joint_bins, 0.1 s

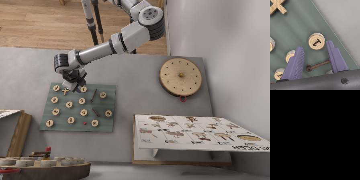R joints -35 102 103 116 84 74 40, 648 -157 837, -1 1 -100, -88 48 2, 40. Torso joints 612. Base. Camera 970 70 1558, -38 7 -92, 5 100 5

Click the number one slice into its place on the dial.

128 128 128 128 128 128 128 94 128 128 128 128
